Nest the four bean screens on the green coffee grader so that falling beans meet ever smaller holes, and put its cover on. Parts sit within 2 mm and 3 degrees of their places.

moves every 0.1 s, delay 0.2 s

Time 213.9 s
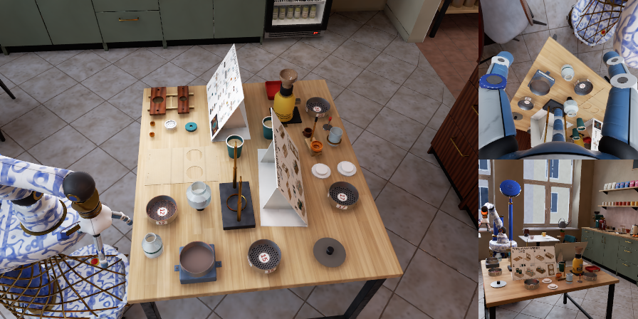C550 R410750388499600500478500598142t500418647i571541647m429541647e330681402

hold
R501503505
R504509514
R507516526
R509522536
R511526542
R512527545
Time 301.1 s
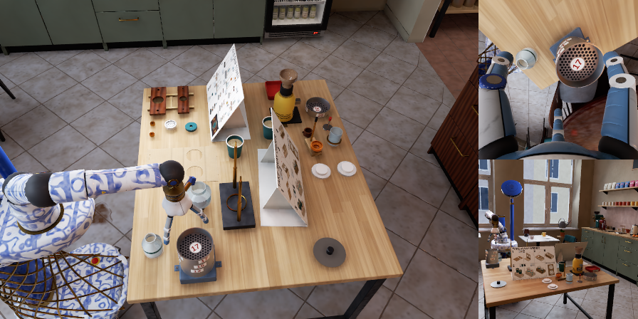C550 R457769419501600500560500420142t500418647i571541647m429541647e376700399

R467485530501482501500
R467485530501482501500
R467486530501482501500
R467486530501482501500
R467485530501482501500
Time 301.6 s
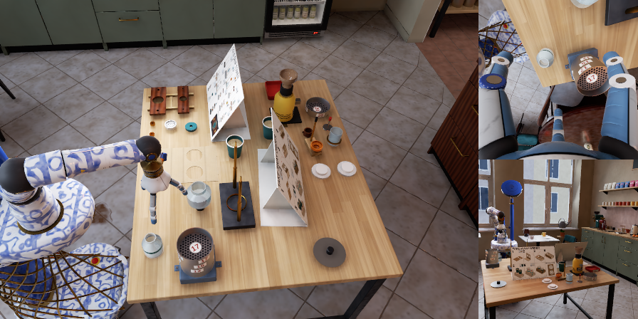C550 R439761435501600500583499444142t500418647i571541647m429541647e364690402

R467485530500482501500
R467486530500481501500
R467486530501481501500
R467485529501482501500e488497499
R467485529501483501500e492499498
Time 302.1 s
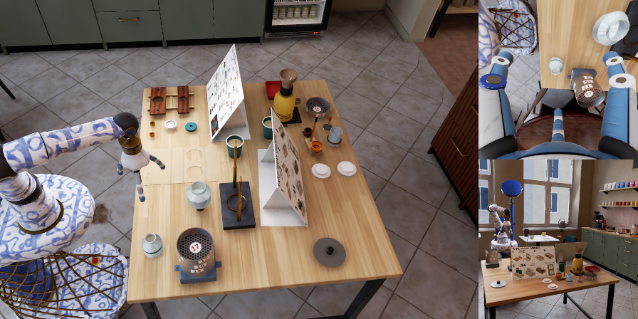C550 R422754450501600500597499474142t500418647i571541647m429541647e354684405

R471488526501484501500e495500499
R478490521501487501500e498500499
R486494513500492501500e500500499
R494497505
hold
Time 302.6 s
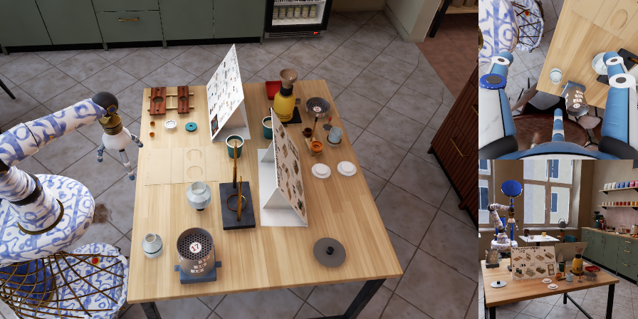C550 R408747463500600500600500501142t500418647i571541647m429541647e351684404

R500500500
hold
hold
B500503500
B500506500
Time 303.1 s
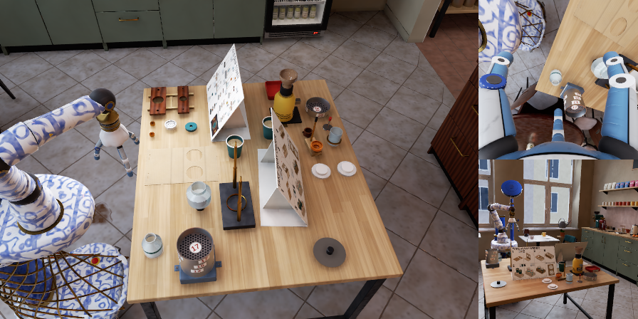C550 R407747464500600500600500502142t500418647i571541647m429541647e351684404

B500509500
B499512500
B499516500
B499519500
B500522500
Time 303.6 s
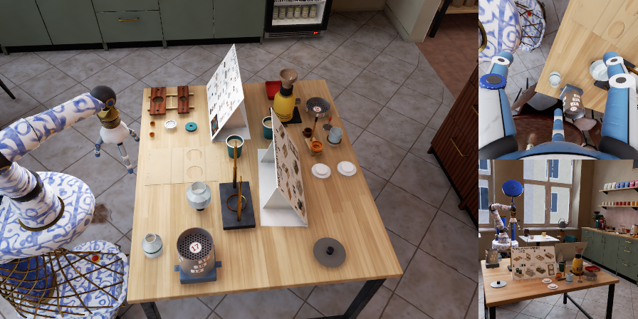C550 R406747469500600500600500502142t500418647i571541647m429541647e350684410

B499525500
B499529499
B499532499
B499534500
B498536500
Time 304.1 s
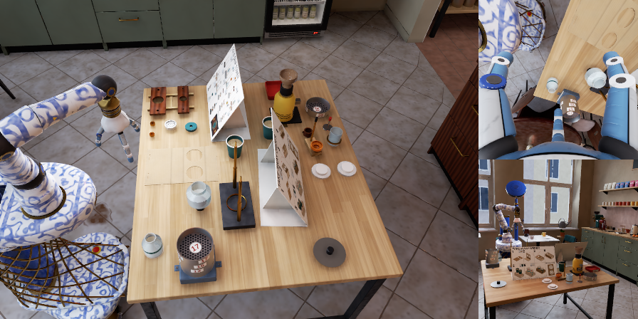C550 R404747483500600500600500502142t500418647i571541647m429541647e348684423

B498539500
B499542500
B499544500
B498546499
B498548499
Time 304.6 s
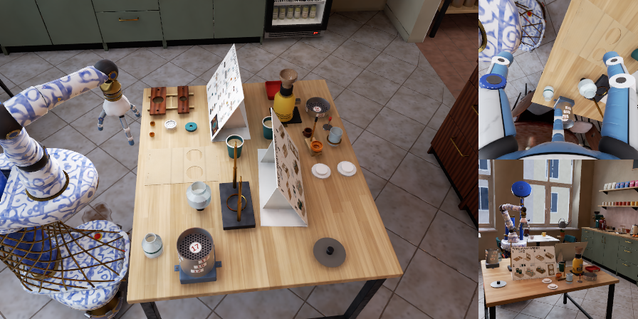C550 R401747504500600500600500502142t500418647i571541647m429541647e345684444

B498549500
B498551500
B498553500
B498555500
B498555500
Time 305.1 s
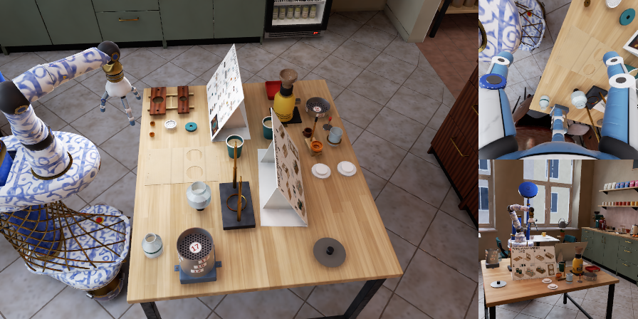C550 R397747529500600500600500502142t500418647i571541647m429541647e341684470

B498556499
B498557499
B498558499
B498559500
B498559500
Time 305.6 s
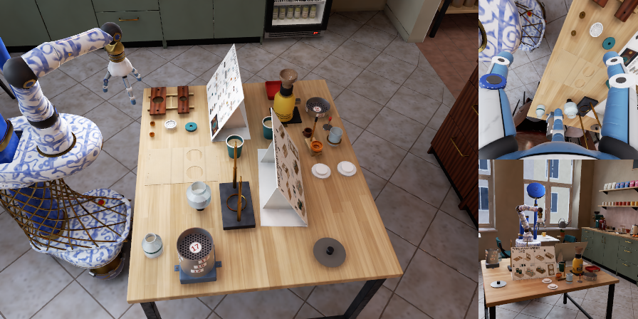C550 R392747559500600500600500502142t500418647i571541647m429541647e336684500

B498559500
B498558499
B498558499
B498558500
B498557500
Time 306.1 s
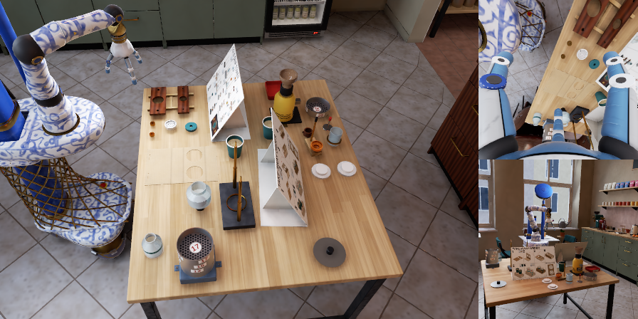C550 R388747589500600500600500501142t500418647i571541647m429541647e332684530

B498556500
B498555499
B498554499
B498553500
B498551500
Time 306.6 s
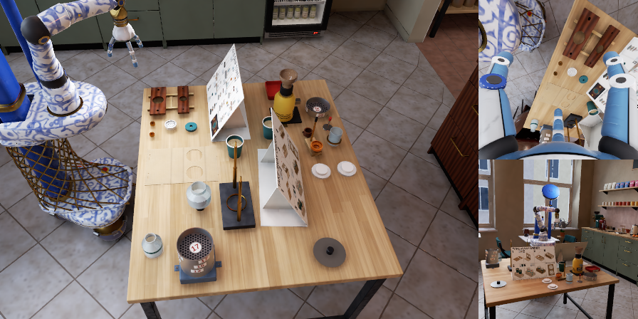C550 R383747618500600500600500501142t500418647i571541647m429541647e327684559

B498549500
B498547500
B498545499
B499543499
B499541500
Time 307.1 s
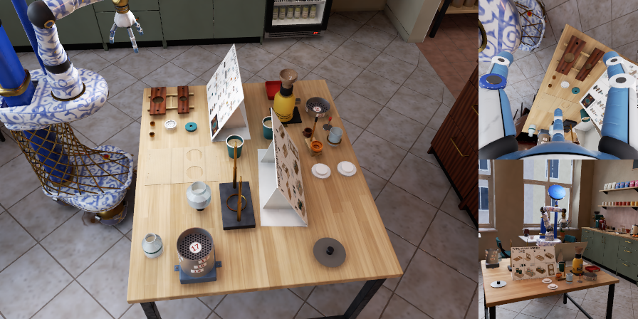C550 R380747644500600500600500501142t500418647i571541647m429541647e323684584

B499539500
B498536500
B499533500
B499530500
B499527500
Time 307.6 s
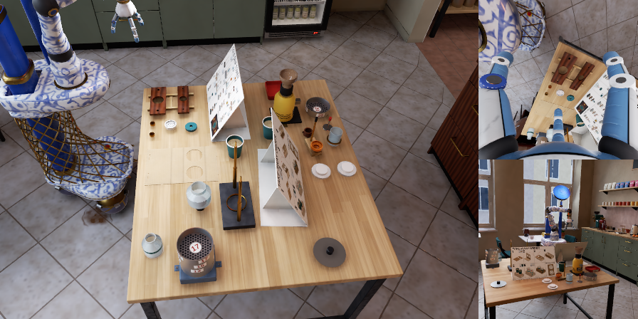C550 R377747663500600500600500501142t500418647i571541647m429541647e321684604

B499524500
B499521500
B499518499
B500515499
B500512500
